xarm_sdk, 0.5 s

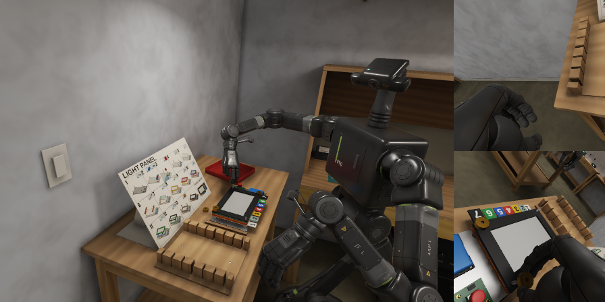R 446 -251 88, 0 -1 -100, 2 100 -1, 17, tips 15 30 124, 23 61 125, 7 62 125, -10 42 56, -22 42 51. L 433 321 124, 0 0 -100, -97 -24 0, 18, tips 15 -30 125, 21 -63 125, 4 -64 126, -13 -64 121, -27 -65 109. Base. Camera 651 786 656, -15 -92 -37, -99 14 6
right.set_servo_cartesian([446.1, -251.1, 88.1, -179.6, 0.2, 178.7])
right.set_gripper_position(152)
right.move_thumb(14.8, 29.6, 123.9)
right.move_index(23.4, 61.3, 125.2)
right.move_middle(6.6, 62.4, 124.9)
right.move_ring(-10.4, 42.4, 56.2)
right.move_little(-21.9, 41.8, 51.3)
left.set_servo_cartesian([432.8, 320.8, 123.6, 180.0, 0.0, -76.1])
left.set_gripper_position(159)
left.move_thumb(15.5, -30.5, 124.6)
left.move_index(21.2, -63.1, 125.3)
left.move_middle(3.5, -63.8, 125.7)
left.move_ring(-12.7, -64.2, 121.3)
left.move_little(-27.3, -65.4, 109.3)
base.move(0.0, 0.0, 0.0)

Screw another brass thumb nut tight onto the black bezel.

right.set_servo_cartesian([445.0, -249.4, 84.9, -179.6, 0.3, 179.2])
right.set_gripper_position(21)
right.move_thumb(16.2, 48.6, 117.9)
right.move_index(21.7, 51.9, 122.2)
right.move_middle(6.0, 52.8, 120.9)
right.move_ring(-10.6, 42.6, 55.8)
right.move_little(-21.2, 40.9, 52.0)
left.set_servo_cartesian([432.5, 320.2, 124.2, 180.0, 0.0, -76.1])
left.set_gripper_position(161)
left.move_thumb(15.5, -30.6, 124.6)
left.move_middle(3.5, -63.2, 125.7)
left.move_little(-27.2, -65.0, 109.2)
base.move(0.1, 0.1, 0.0)
